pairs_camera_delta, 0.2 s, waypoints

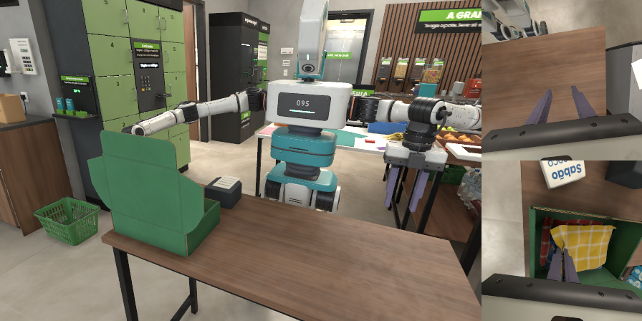R -322 160 927, 20 98 9, 88 -14 -46, 4. L 443 120 722, -2 93 36, 92 16 -36, 50. Base. Camera 558, 2 -93 -36

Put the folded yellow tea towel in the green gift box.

R: position x=-2 y=+2 z=+2 rotation rx=+0.2 ry=-0.4 rz=+1.0 grip=-4 | L: position x=+0 y=+0 z=+0 | base forward=+0 left=+0 turn_left=+0.0
